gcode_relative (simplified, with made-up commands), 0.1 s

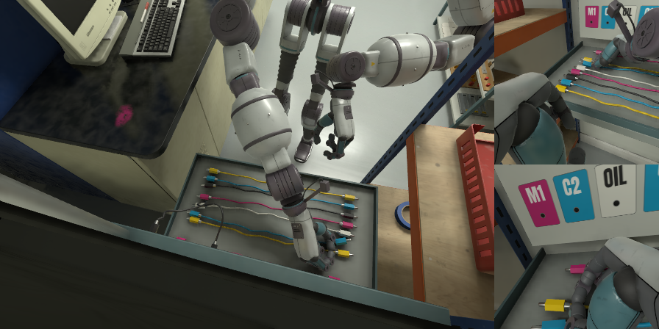R 776 385 800, -14 69 -72, 98 19 -1, 0, tips 26 44 133, 29 62 135, 9 54 89. L 494 239 844, 38 -25 -89, -57 -82 -1, 17, tips 24 -32 133, 25 -84 135, 9 -55 93. Base. Camera 947 270 1539, -38 -28 -88, -48 88 -7

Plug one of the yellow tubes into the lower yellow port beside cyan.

T1 M100 (index) -0.6 -1.0 -0.9
T1 M100 (middle) 0.0 0.1 -1.5
